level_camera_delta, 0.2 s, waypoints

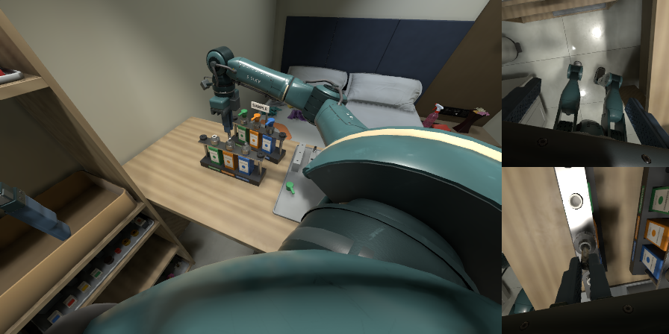R -81 326 529, 1 100 -1, 39 0 92, 11. L -295 215 55, 0 100 0, 71 0 71, 110. Base. Head -45 45. Camera 545, 0 71 71, 100 0 0

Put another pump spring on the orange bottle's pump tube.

R500515500500500500499 L500500500 B500500500 E501500
